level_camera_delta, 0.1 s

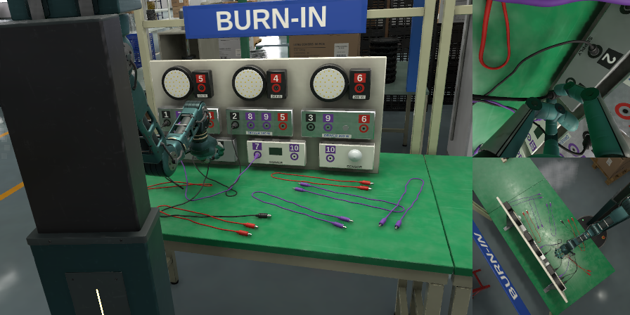R -126 589 1417, 20 71 67, 20 -70 68, 23, tips 0 30 106, 13 7 149, -12 7 150. Base. Camera 676, -3 39 92, 100 7 0

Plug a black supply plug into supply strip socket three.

R506500519500500500485t500500500i480488486m521488485 B500500500
